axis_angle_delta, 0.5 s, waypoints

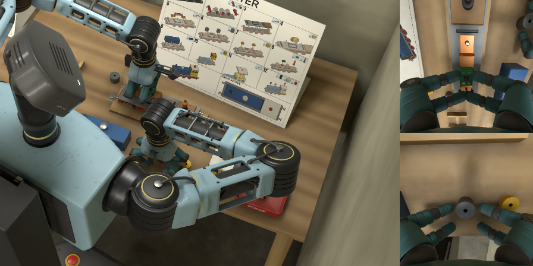R 313 -93 -2, 1 0 -100, 17 -99 1, 36, tips 19 -26 110, 19 26 111, -19 25 110, -19 -26 110. L 437 33 78, 0 0 -100, -98 -18 0, 12, tips 19 14 109, 19 -14 109, -19 -7 106, -19 7 105. Base. Camera -388 -540 1459, 48 24 -84, 52 -85 6

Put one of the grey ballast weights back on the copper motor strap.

right position: 0.0 0.0 0.0; gripper: 3.6; thumb: 0.0 -0.1 0.0; index: 0.0 0.0 0.0; middle: 0.0 0.0 0.0; ring: 0.0 0.1 0.0
left position: 0.0 0.0 -1.1; rotation: -0.65 -0.73 0.20 0.1; gripper: 0.0; thumb: 0.0 -0.6 -0.3; index: 0.0 0.9 -0.6; middle: 0.0 0.1 0.0; ring: 0.0 0.0 -0.1
base: 0.0 0.0 0.0
